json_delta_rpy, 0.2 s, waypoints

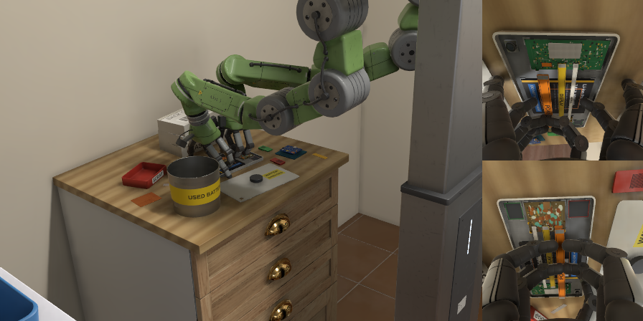R 487 99 918, 0 6 -100, -99 13 0, 4, tips 19 -13 130, 18 7 131, -18 6 130, -18 -6 130. L 519 151 909, -1 -27 -96, 99 -13 2, 126, tips 19 90 138, 18 -90 139, -18 -47 141, -18 36 144. Base. Camera -632 1231 1628, 63 -65 -41, -74 -67 -6

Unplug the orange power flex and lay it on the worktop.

{"right": {"position": {"x": 0.3, "y": 0.4, "z": -0.1}, "rotation": {"roll": 0.0, "pitch": 0.1, "yaw": 0.0}, "grip": 0.00, "thumb": {"thumb_x": 0.0, "thumb_y": 3.1, "thumb_z": -2.0}, "index": {"index_x": 0.0, "index_y": -5.0, "index_z": -3.1}, "middle": {"middle_x": 0.0, "middle_y": -4.1, "middle_z": -2.1}, "ring": {"ring_x": 0.0, "ring_y": 4.1, "ring_z": -2.1}}, "left": {"position": {"x": -5.3, "y": 0.6, "z": -13.2}, "rotation": {"roll": 0.8, "pitch": 0.8, "yaw": -0.1}, "thumb": {"thumb_x": 0.0, "thumb_y": -0.1, "thumb_z": 0.1}, "index": {"index_x": 0.0, "index_y": 0.2, "index_z": 0.1}, "middle": {"middle_x": 0.0, "middle_y": -12.0, "middle_z": 0.9}, "ring": {"ring_x": 0.0, "ring_y": 3.8, "ring_z": 2.1}}, "base": {"forward": 0.0, "left": -0.1, "turn_left": 0.0}}
